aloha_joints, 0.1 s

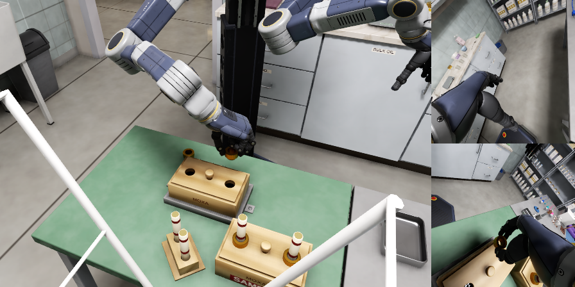R joints 42 58 -68 72 87 -85 -69, 511 -158 142, 0 0 -100, -2 100 0, 27, tips 16 26 124, 24 68 125, 6 67 125, -10 41 57, -22 42 51. L joints -43 66 65 98 -96 -94 51, 448 316 255, 4 -2 -100, 20 -98 3, 96, tips 15 12 123, 21 -106 124, 4 -106 125, -13 -107 122, -28 -104 102. Torso joints 656. Base. Camera 1086 -282 682, -74 11 -66, 14 99 1
[-0.759, 1.159, 1.136, 1.704, -1.673, -1.632, 0.893, 1.00, 0.015, 0.012, 0.123, 0.021, -0.106, 0.124, 0.004, -0.106, 0.125, -0.013, -0.107, 0.122, -0.028, -0.104, 0.102, 0.731, 1.020, -1.179, 1.264, 1.526, -1.484, -1.200, 0.28, 0.016, 0.026, 0.124, 0.024, 0.068, 0.125, 0.006, 0.067, 0.125, -0.010, 0.041, 0.057, -0.022, 0.042, 0.051, 0.656, 0.000, 0.000, 0.000]

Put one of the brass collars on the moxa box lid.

[-0.759, 1.159, 1.136, 1.704, -1.673, -1.632, 0.893, 1.00, 0.015, 0.012, 0.123, 0.021, -0.106, 0.124, 0.004, -0.106, 0.125, -0.013, -0.107, 0.122, -0.028, -0.104, 0.102, 0.733, 1.065, -1.162, 1.144, 1.587, -1.612, -1.437, 0.12, 0.016, 0.037, 0.121, 0.023, 0.063, 0.124, 0.005, 0.060, 0.123, -0.010, 0.042, 0.057, -0.021, 0.042, 0.051, 0.656, 0.000, 0.000, 0.000]
